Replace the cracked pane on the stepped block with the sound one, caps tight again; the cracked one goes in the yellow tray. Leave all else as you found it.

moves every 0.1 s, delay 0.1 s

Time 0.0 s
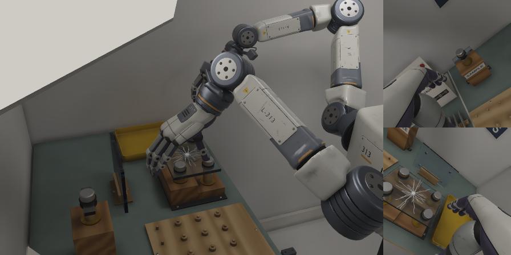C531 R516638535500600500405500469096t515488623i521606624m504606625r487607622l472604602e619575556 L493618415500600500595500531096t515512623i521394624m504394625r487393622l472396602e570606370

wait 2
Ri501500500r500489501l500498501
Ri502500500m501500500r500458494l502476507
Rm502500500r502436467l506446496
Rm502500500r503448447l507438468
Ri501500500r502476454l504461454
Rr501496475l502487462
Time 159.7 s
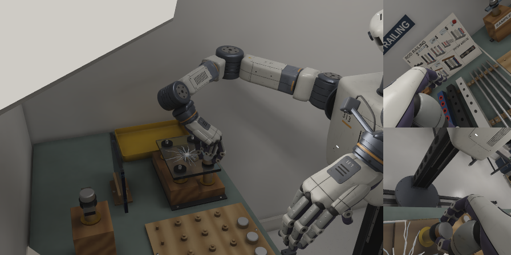C531 R511666490499600499600501493026t515527624i524568626m506569625r490543556l478542551e528616557 L552614364500600500595500531096t515512623i521394624m504394625r487393622l472396602e630612329

R500500497501436500500e487467455
R500499497502436500500e495453460
R501499498502440500500e498463467
R501497498502460499500
R501496499501481499500e501487490
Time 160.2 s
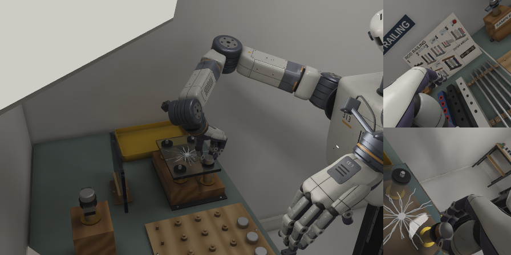C531 R511666489500600499562501578026t514527624i524567625m506569626r490543556l478542551e525602541 L552614364500600500595500531096t515512623i521394624m504394625r487393622l472396602e629612329

R501496499
hold
hold
Rt502514496i499493498m500490497
hold
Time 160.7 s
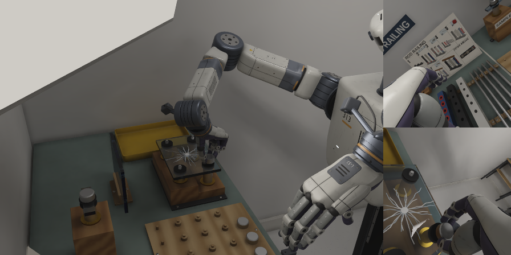C531 R512665489500600500561500579026t513526624i524567625m506569626r490543556l478542551e525600540 L552614364500600500595500531096t515512623i521394624m504394625r487393622l472396602e630612329

R500495500
R500488500
R501483499500503500500
R501484499500509500500t503516496m500491497
R502488498500522500500e503495504
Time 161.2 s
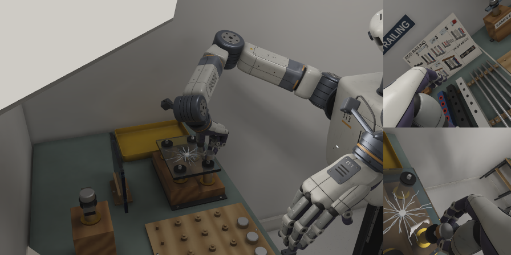C531 R512659489500600500567500575026t514526624i524566625m506568626r490543556l478542551e526598541 L552614364500600500595500531096t515512623i521394624m504394625r487393622l472396602e630612329

R502493498500539500500e504498511
R502497498500552500500e505501518
R501499498500558500500
R502499497500558500500e511503532
R502499497500559500500
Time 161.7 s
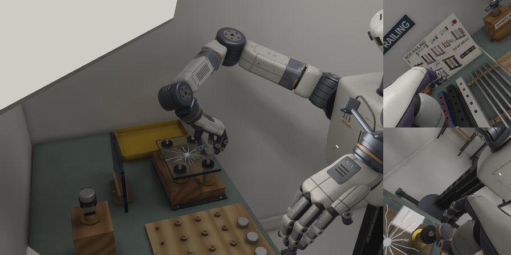C531 R512658488499600500600501507026t515526624i524566625m506568625r490543556l478542551e529599550 L552614364500600500595500531096t515512623i521394624m504394625r487393622l472396602e630612329

R503499497499559500500
R503500497499559500500
R503500497499558500500
R503500497499558500500
R503499496499558500500e532501540
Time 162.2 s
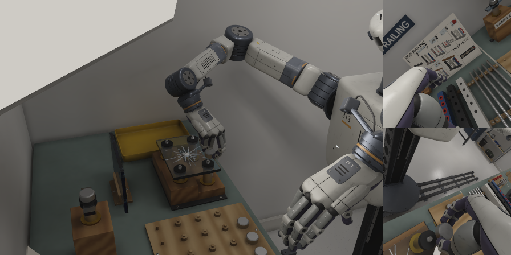C531 R514658486500600501562500422026t515526624i524566625m506568625r490543556l478542551e539602570 L552614364500600500595500531096t515512623i521394624m504394625r487393622l472396602e630612329

R503499496500558501500e533495535
R503499496500556501500e530492527
R503499497499550501500e525490519
R503499497499545500500
R503499497499542500500
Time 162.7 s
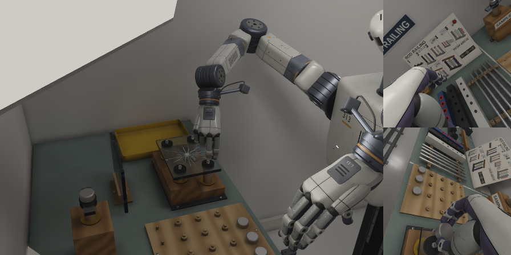C531 R515658485500600501480500402026t515526624i524566625m506568625r490543556l478542551e552598582 L552614364500600500595500531096t515512623i521394624m504394625r487393622l472396602e630612329

R503499497499540500500e507492502
R503499496500538500500e498501499
R505499492500530500500e491503495
R509500486500519500500e486500488
R517500475500513500500e479494478
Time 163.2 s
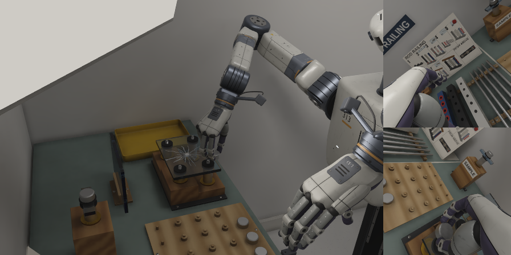C531 R517658482500600500432500426026t515526624i524566625m506568625r490543556l478542551e551596580 L552614364500600500595500531096t515512623i521394624m504394625r487393622l472396602e630612329

R524501465500513500500e473482463
R527513461500517500500
R525529464500520500500
R520545473500521500500
R512553483499520500500t503516495e465514441
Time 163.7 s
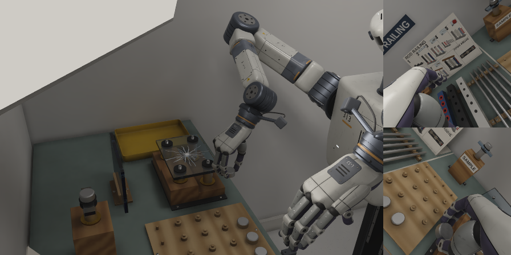C531 R528667466499600501415500447026t515526624i524566625m506568625r490543556l478542551e535590556 L552614364500600500595500531096t515512623i521394624m504394625r487393622l472396602e630612329

R508554490499517500500e470523449
R505548493499515500500
R504536495500510500500
R503526497500506500500
R501519498t500515496
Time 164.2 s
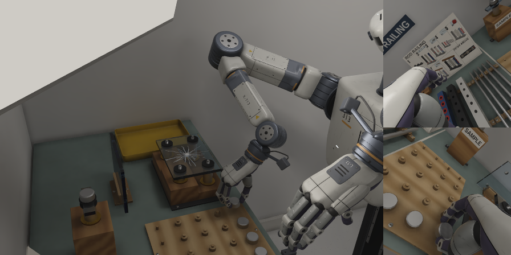C531 R531688462500600500406500466026t516526624i524567625m506568625r490543556l478542551e524601538 L552614364500600500595500531096t515512623i521394624m504394625r487393622l472396602e629612329

R500515500t500513497i499494498m500493497
R500510500t500505499i500497499m500497499
Rt500499500i500501500m500501500
Rt500498500i500503500m500503500
Rt500496500i500505500m500505500
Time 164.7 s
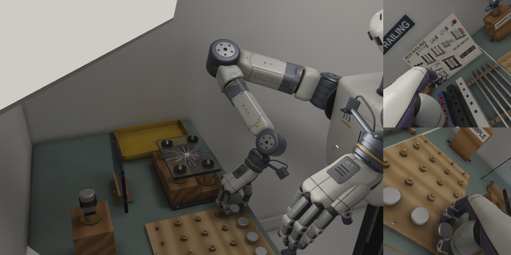C531 R531692462500600500406500467030t516524624i524568625m506570626r490543556l478542551e523605537 L552614364500600500595500531096t515512623i521394624m504394625r487393622l472396602e630612329

Rt500493500i500508500m500507500r500499504l500499502
Rt499494500l501498505
Ri500504500m500503500r500498507l500499504
hold
Rr500500503l500500502
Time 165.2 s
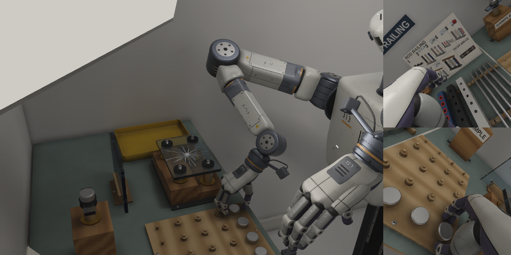C531 R531692462500600500406500467043t515518624i524576625m506576625r490541562l478540555e523605537 L552614364500600500595500531096t515512623i521394624m504394625r487393622l472396602e630612329

Rr500500502
Rr500500502
Rr500500502l500500502
Rr500500502
R500497500e501495500
R500489500l501500501e503489502
R500481500e505484505
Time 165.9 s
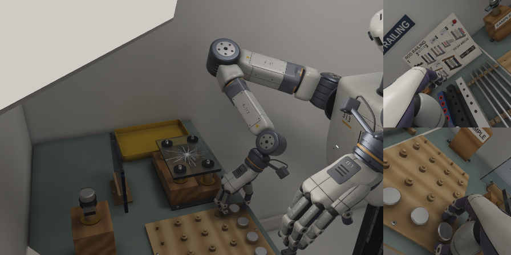C531 R531690462500600500406500467043t515518624i524576625m506576625r490541566l478540559e523603537 L552614364500600500595500531096t515512623i521394624m504394625r487393622l472396602e630612329

R500477500e506483508
R500481500l500499501e506486506
R500489500
R500496500
hold
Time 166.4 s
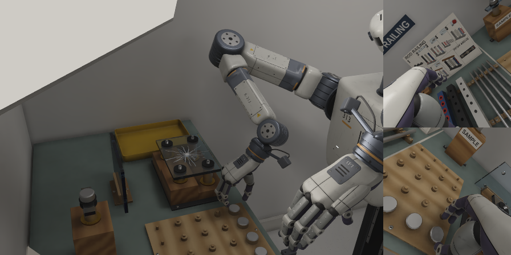C531 R531683462500600500406500467043t515518624i524576625m506576625r490541566l478539560e526598539 L552614364500600500595500531096t515512623i521394624m504394625r487393622l472396602e629613329

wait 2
Rt500498501i499503501m500497499
Rt500490502i497512502m499484490
Rt500480501i495522501m499472473
Rt500475499i493524498m500474461
Rt500480497i494517496m501484465
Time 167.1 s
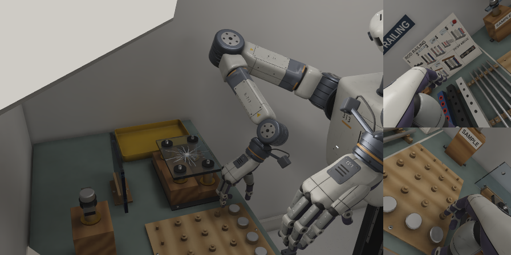C531 R531683462500600500406500467059t515500626i519598627m505549600r490541566l478539560e526598539 L552614364500600500595500531096t515512623i521394624m504394625r487393622l472396602e629612329

Ri496508497m501494479
hold
Rm500499494
Rt500499500m500500495
hold
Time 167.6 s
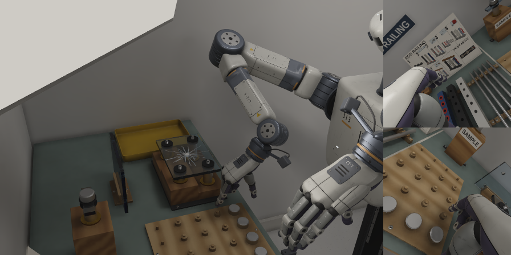C531 R531683462500600500406500467070t515488623i515602625m506543576r490541566l478539560e526598539 L552614364500600500595500531096t515512623i521394624m504394625r487393622l472396602e629612329

hold
R499492502500497500500t500509502i500495501
R497483504500493500500t500512501i500488500
R495468507500486500500t500512501
R492458511500481500500t500510498e527479549
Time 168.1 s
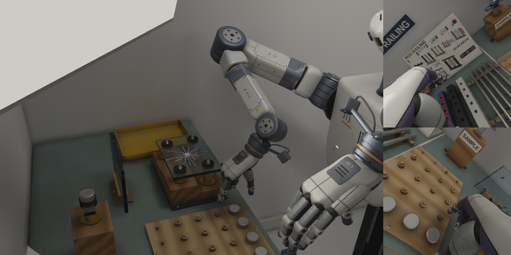C531 R530675464500600500410500456052t515500624i515590625m506544574r490541566l478539560e529594546 L552614364500600500595500531096t515512623i521394624m504394625r487393622l472396602e629613329

R488454518500476500500t500510493i500492489e536484562
R483459525500474500500t500512485i499495492e540496566
R477472533499473500500t500504493i500496492e539520567
R471485539499474500500t500502494i500497492e535536561
R469499542500475500500t500502498i500497498
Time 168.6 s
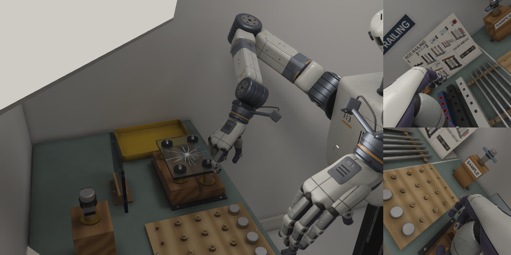C531 R520661478500600499436499423036t515511614i515581613m506544574r490541566l478539560e546597576 L552614364500600500595500531096t515512623i521394624m504394625r487393622l472396602e630612329

R471507540501476500500t500507497i500494499m500500498r500500498l501501498
R479512530501481500500t500503498i500499500m500500499r500499500l501500500
R486513519500487501500t500505499i501495498m500500498r500500498l500500498
R493510509500493501500t500498500i500502500m500500501r500500501l500500501
Rt500502500i500498500m500500499r500500499l500500499
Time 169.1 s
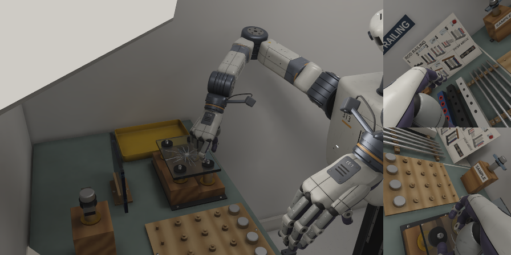C531 R512666489500600499455499411029t515517611i516577613m506544573r490540565l479539558e553608587 L552614364500600500595500531096t515512623i521394624m504394625r487393622l472396602e630612329

R500501501501499500500t500497500i500502499m500500501r500500501l500500501
Rt500503499i500497498m500500499r500500499l500500499
Rt500507499i501493498m500500497r500500497l500500498
Rt500509498i501491497l501501497
Rt500496500i500504500m500500502r500500502l500500502
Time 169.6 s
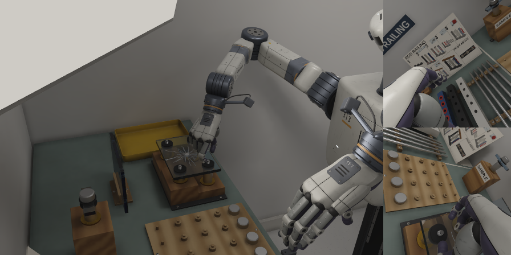C531 R512666489500600500456500410021t515521610i516572611m506544571r490540563l479539557e553608587 L552614364500600500595500531096t515512623i521394624m504394625r487393622l472396602e630612329

Rt501500496i500501496m500500502r500500501l500500501
Rt501494497i500507497m500500503r500500502l500500502
Rr500500501l500500501
Ri500504500
Rm500500501
